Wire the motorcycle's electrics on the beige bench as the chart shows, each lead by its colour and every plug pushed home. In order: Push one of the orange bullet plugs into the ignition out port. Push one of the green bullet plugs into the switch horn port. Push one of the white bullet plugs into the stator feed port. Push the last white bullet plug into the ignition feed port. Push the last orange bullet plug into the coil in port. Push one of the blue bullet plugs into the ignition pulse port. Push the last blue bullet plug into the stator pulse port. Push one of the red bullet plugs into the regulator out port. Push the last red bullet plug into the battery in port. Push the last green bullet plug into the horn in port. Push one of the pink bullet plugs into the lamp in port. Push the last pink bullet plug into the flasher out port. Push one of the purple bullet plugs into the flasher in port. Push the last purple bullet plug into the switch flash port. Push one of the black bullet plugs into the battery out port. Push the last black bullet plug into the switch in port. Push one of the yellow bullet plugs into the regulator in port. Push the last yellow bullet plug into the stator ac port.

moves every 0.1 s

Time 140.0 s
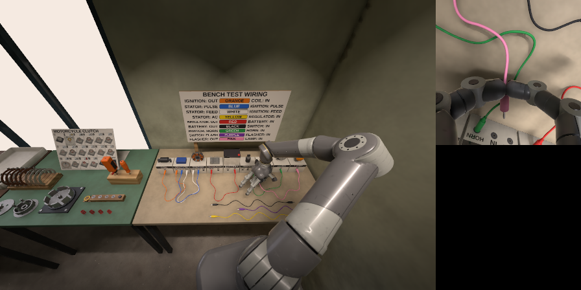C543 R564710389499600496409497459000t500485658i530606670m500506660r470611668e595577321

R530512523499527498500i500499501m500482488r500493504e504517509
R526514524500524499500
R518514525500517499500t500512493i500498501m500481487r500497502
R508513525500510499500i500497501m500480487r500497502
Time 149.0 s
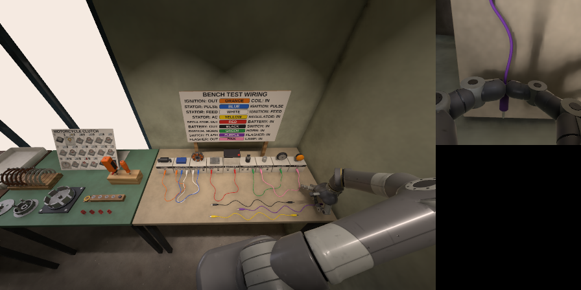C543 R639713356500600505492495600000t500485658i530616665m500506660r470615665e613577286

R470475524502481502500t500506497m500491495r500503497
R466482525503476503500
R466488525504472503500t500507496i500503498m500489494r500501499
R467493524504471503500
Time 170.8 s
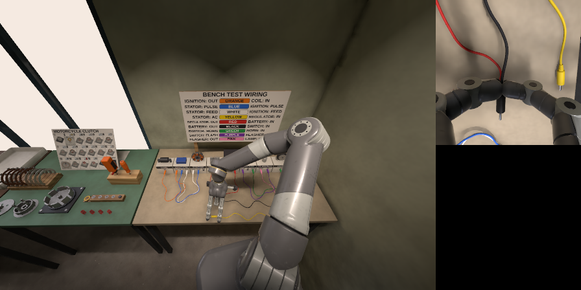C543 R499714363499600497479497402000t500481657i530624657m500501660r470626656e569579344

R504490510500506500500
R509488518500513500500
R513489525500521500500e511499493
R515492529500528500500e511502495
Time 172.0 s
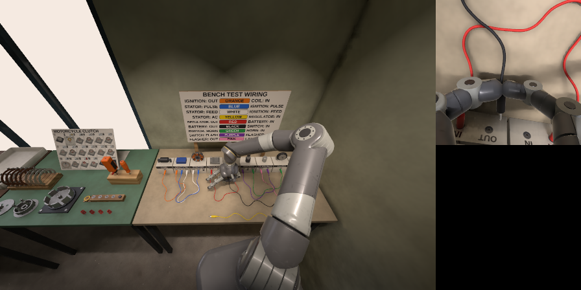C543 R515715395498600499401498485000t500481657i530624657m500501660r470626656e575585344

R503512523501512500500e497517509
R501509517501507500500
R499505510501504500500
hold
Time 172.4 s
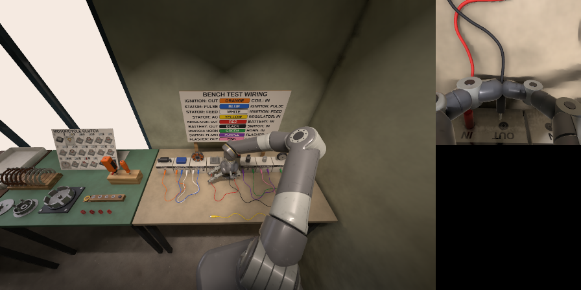C543 R515718403498600499400498499000t500481657i530624657m500501660r470626656e573591347

R500500501
hold
hold
R498499503497500499500
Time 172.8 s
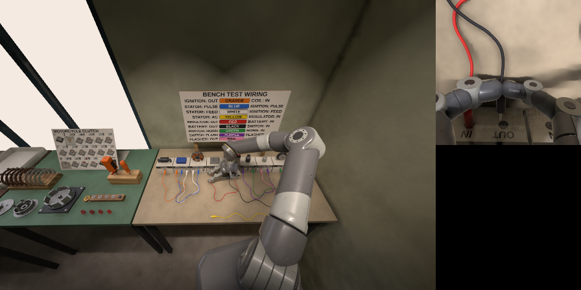C543 R515719404498600499400498499000t500481657i530624657m500501660r470626656e573591348

R496498505495500500500
R497499506496500500500
R499501506
R500502506
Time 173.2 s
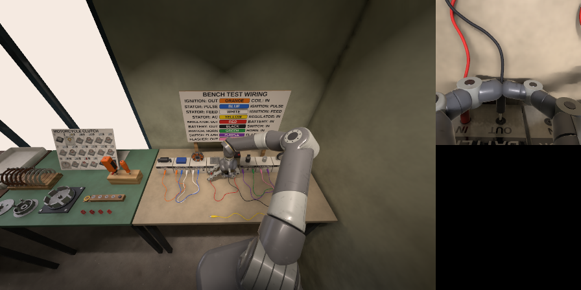C543 R514719406498600495400498499000t500481657i530624657m500501660r470626656e570593350

R500501506501499500500
R500497507506497500500
R501493508510495501500
R501491509510494501500
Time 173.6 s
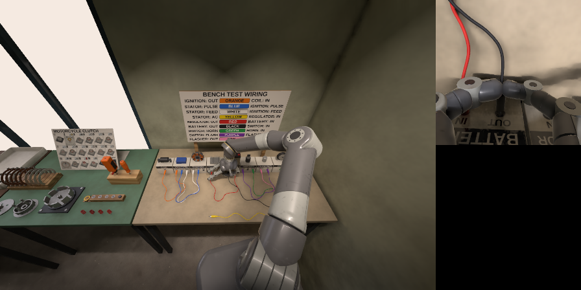C543 R514718408498600504400498494000t500481658i530624657m500502660r470626656e571591349

R500491509508495500500i500502498
R500493511506497500500
R500495513
R501496515e501503501
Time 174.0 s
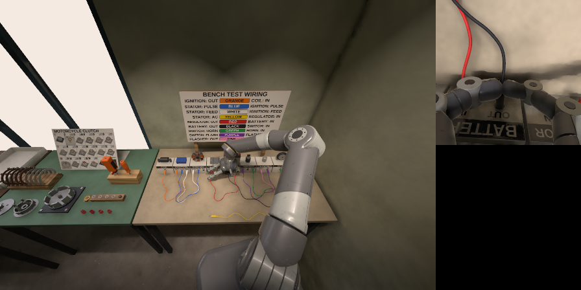C543 R514717410497600509400498491000t500481658i530626655m500502661r470626656e572589348

R501496514
hold
hold
R500495506t500501500i500499502m500517499r500499501
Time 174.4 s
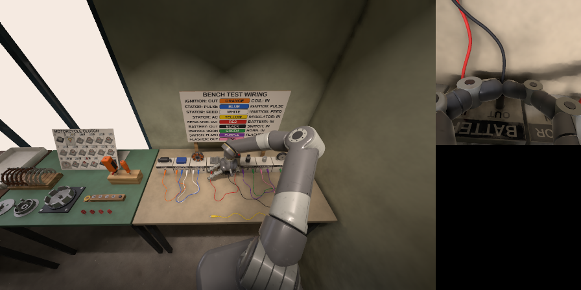C543 R514717410497600509400498491000t500481658i530626655m500502661r470626656e572590348

R500495501t500492500m500527498
R500494499t500482501m500534497
R499495495500500500500m500525500
R499491494500501500500t500490500m500509501
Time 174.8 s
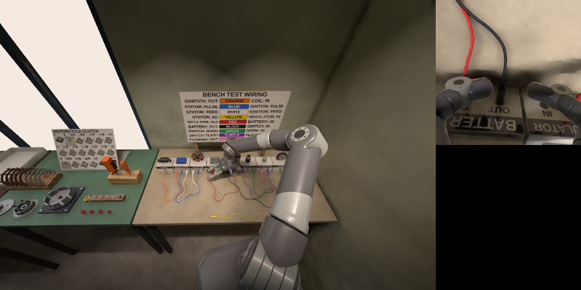C543 R514715409497599510400498491039t500469659i530625657m500532658r470625657e573588346

R501486492500503500500t500497500m500499502
R511479484499507500500
R522475477499512500500t500501500e518476476
R534480476499518501500
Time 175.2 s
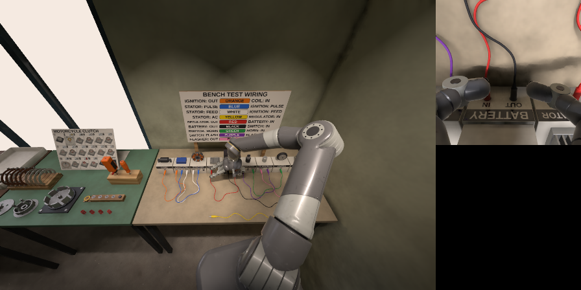C543 R521705401499599511400498505041t500467658i530625657m500531660r470625657e577579340

R542489478498522501500
R545494480498524501500
R546495480498525501500e520488473
R546495479498525501500e519490473
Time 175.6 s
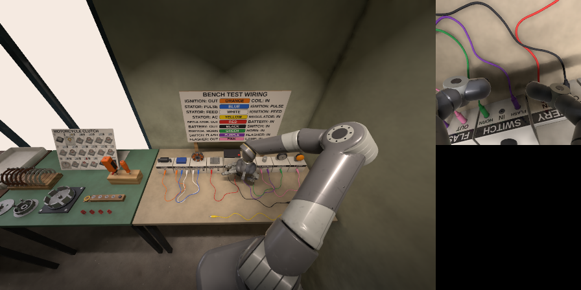C543 R541702392500600509409497542041t500467658i530625657m500531660r470625657e587572327

R546496479498524501500e518491473
R545498479498524501500e516492473
R545500479498524501500e515494474
R546502480498524501500e515496475
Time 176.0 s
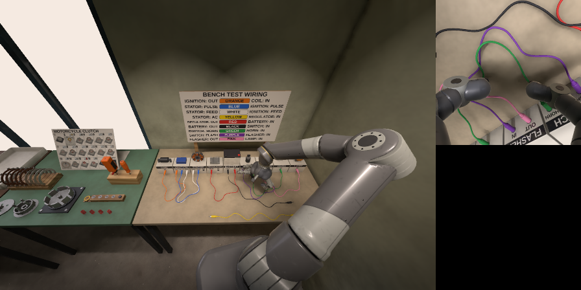C543 R559701384501600506428496570041t500467658i530625657m500531660r470625657e594568314

R546503480499525501500e514497475
R545504480499525501500e513498475
R545505479499524501500e512500476
R544507480499524501500e512501477
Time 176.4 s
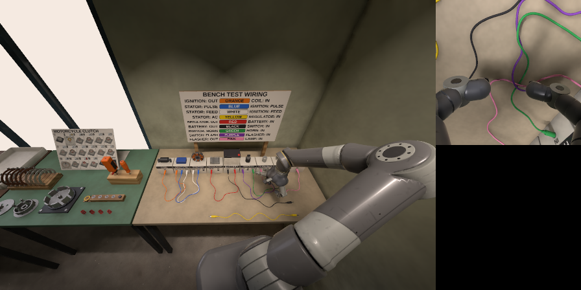C543 R582704373501600504465496593041t500467658i530625657m500531660r470625657e600567302

R543509481499524501500
R542514481499520501500
R538520482500516501500
R529525486500511501500
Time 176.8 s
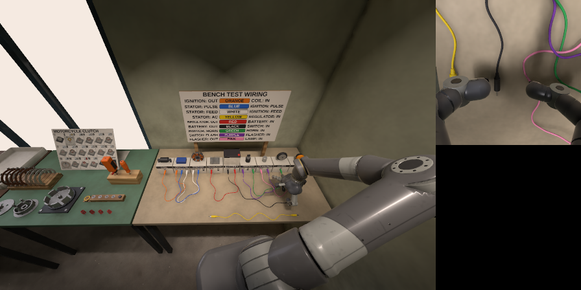C543 R598710366500600503491497600041t500467658i530625657m500531660r470625657e606570295

R519525490500507500500e512517498
R510519495500504499500
R506511497500502499500
R502505498
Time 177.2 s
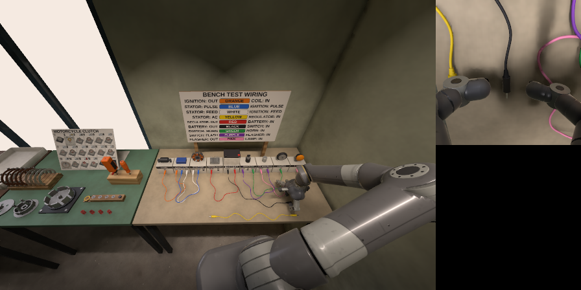C543 R604719362500600503499497600041t500467658i530625657m500531660r470625657e610576294

hold
hold
hold
hold
R498506500t500505500m500496500
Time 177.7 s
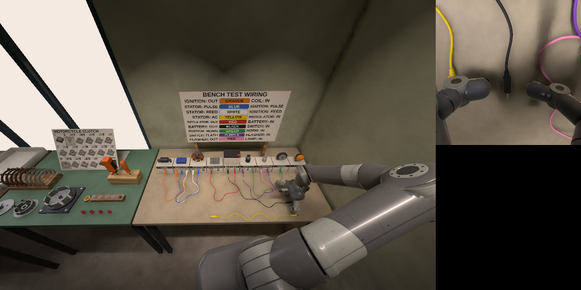C543 R604719362500600503499497600041t500467658i530625657m500531660r470625657e610576295

R496513500m500495500
R497514500t500505500m500495500
R498512500t500504500m500495500
R498508500m500495500
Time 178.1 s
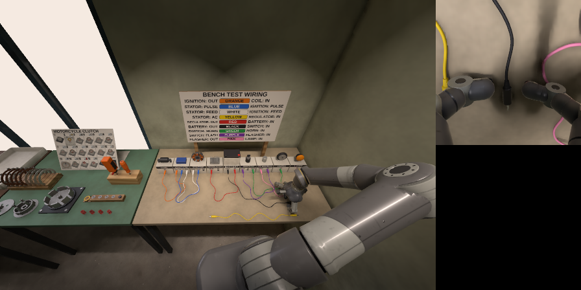C543 R603724362500600503499497600031t500472658i530625657m500526660r470625657e610579298

R499504500t500503499m500495500
Rt500503499m500495500
Rt500503500m500495500
Rt500503500m500495500
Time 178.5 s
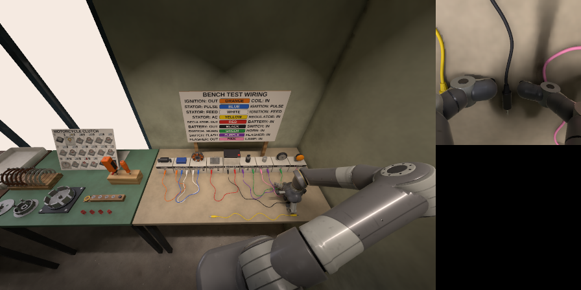C543 R602726363500600503499497600023t500475658i530625657m500520660r470625657e610580298

Rt500504500m500495500
Rt500504500m500495500
Rt500504500m500495500
Rt500504500m500495500
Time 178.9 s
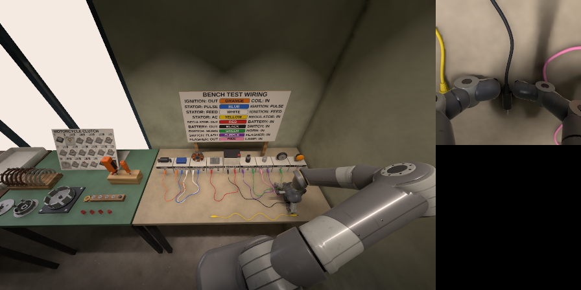C543 R602725362500600503499497600012t500479658i530625657m500514660r470625657e610580298

Rt500504500m500495500
Rt500505500m500495500
Rt500505500m500495500
Rt500505499m500497500
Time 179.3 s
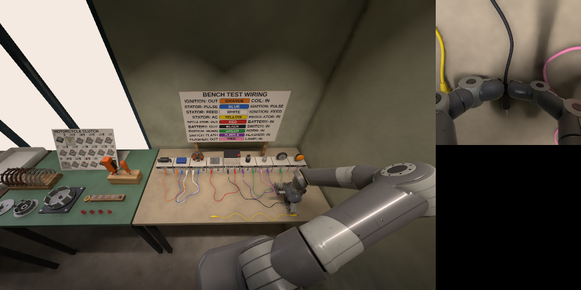C543 R602725362500600503499497600003t500483658i530625657m500509660r470625657e610580298

Rt500500499m500499499
Rt500502498i500499501m500495497r500498502
R500499499i500497502r500497503
R500496499t500503499i500497503m500495498r500496503
